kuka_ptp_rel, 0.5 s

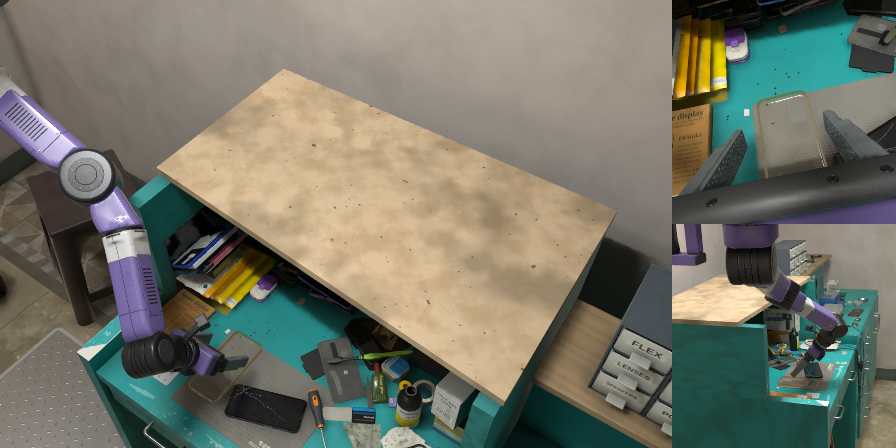R joints 80 67 116 43 -61 -85 41, 361 -590 66, 64 0 -77, 1 -100 0, 90. Torso joints 559. Camera -155 -1248 1339, 55 39 -74, 58 -82 0

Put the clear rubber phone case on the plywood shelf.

PTP_REL {A1 1.99, A2 -3.77, A3 -2.73, A4 -8.61, A5 -0.43, A6 5.97, A7 4.51}
